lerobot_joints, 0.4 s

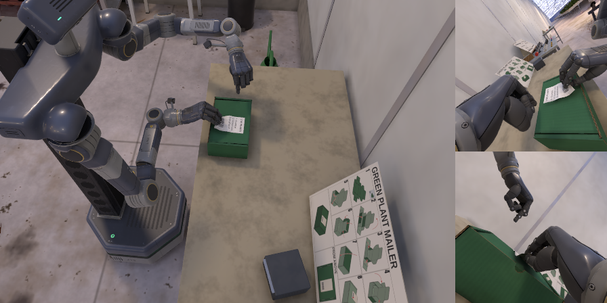R joints 0 27 -88 93 -70 -83 81, 441 107 112, 87 3 -49, 49 14 86, 0, tips 15 41 123, 20 51 125, 4 51 125, -12 47 121, -27 49 109. L joints 65 70 -75 84 121 -68 -62, 511 198 172, 14 -40 -90, -30 85 -43, 0, tips 21 -44 80, 17 -48 124, 6 -43 75, -10 -40 66, -22 -39 59. Torso joints 531. Base. Camera 536 -718 1119, -4 55 -83, 100 9 1
{"right_j1.pos": -0.1, "right_j2.pos": 26.6, "right_j3.pos": -88.2, "right_j4.pos": 92.9, "right_j5.pos": -70.3, "right_j6.pos": -83.0, "right_j7.pos": 81.1, "right_grip.pos": 0, "right_thumb_x.pos": 15.1, "right_thumb_y.pos": 41.4, "right_thumb_z.pos": 123.5, "right_index_x.pos": 20.5, "right_index_y.pos": 51.2, "right_index_z.pos": 125.3, "right_middle_x.pos": 3.5, "right_middle_y.pos": 51.1, "right_middle_z.pos": 124.6, "right_ring_x.pos": -12.3, "right_ring_y.pos": 47.0, "right_ring_z.pos": 121.2, "right_little_x.pos": -27.2, "right_little_y.pos": 48.5, "right_little_z.pos": 109.4, "left_j1.pos": 64.8, "left_j2.pos": 70.0, "left_j3.pos": -75.1, "left_j4.pos": 83.9, "left_j5.pos": 121.1, "left_j6.pos": -67.6, "left_j7.pos": -62.3, "left_grip.pos": 0, "left_thumb_x.pos": 21.1, "left_thumb_y.pos": -44.3, "left_thumb_z.pos": 80.4, "left_index_x.pos": 17.3, "left_index_y.pos": -47.5, "left_index_z.pos": 124.3, "left_middle_x.pos": 6.0, "left_middle_y.pos": -43.4, "left_middle_z.pos": 74.6, "left_ring_x.pos": -9.8, "left_ring_y.pos": -40.5, "left_ring_z.pos": 66.0, "left_little_x.pos": -21.9, "left_little_y.pos": -38.8, "left_little_z.pos": 59.5, "t1.pos": 531.3, "forward.pos": 0.0, "left.pos": 0.0, "turn_left.pos": 0.0}

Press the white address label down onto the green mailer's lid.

{"right_j1.pos": 0.3, "right_j2.pos": 26.6, "right_j3.pos": -88.3, "right_j4.pos": 93.1, "right_j5.pos": -70.0, "right_j6.pos": -82.6, "right_j7.pos": 80.9, "right_grip.pos": 0, "right_thumb_x.pos": 19.2, "right_thumb_y.pos": 51.3, "right_thumb_z.pos": 119.8, "right_index_x.pos": 20.1, "right_index_y.pos": 42.0, "right_index_z.pos": 121.2, "right_middle_x.pos": 3.7, "right_middle_y.pos": 49.7, "right_middle_z.pos": 123.8, "right_ring_x.pos": -12.2, "right_ring_y.pos": 47.6, "right_ring_z.pos": 121.1, "right_little_x.pos": -27.1, "right_little_y.pos": 49.0, "right_little_z.pos": 109.4, "left_j1.pos": 63.5, "left_j2.pos": 69.4, "left_j3.pos": -75.6, "left_j4.pos": 84.2, "left_j5.pos": 120.0, "left_j6.pos": -66.1, "left_j7.pos": -61.6, "left_grip.pos": 0, "left_thumb_x.pos": 21.5, "left_thumb_y.pos": -44.0, "left_thumb_z.pos": 80.4, "left_index_x.pos": 17.1, "left_index_y.pos": -47.3, "left_index_z.pos": 124.2, "left_middle_x.pos": 6.0, "left_middle_y.pos": -43.4, "left_middle_z.pos": 74.5, "left_ring_x.pos": -9.8, "left_ring_y.pos": -40.5, "left_ring_z.pos": 65.9, "left_little_x.pos": -22.0, "left_little_y.pos": -38.5, "left_little_z.pos": 59.5, "t1.pos": 531.1, "forward.pos": 0.0, "left.pos": 0.0, "turn_left.pos": 0.0}
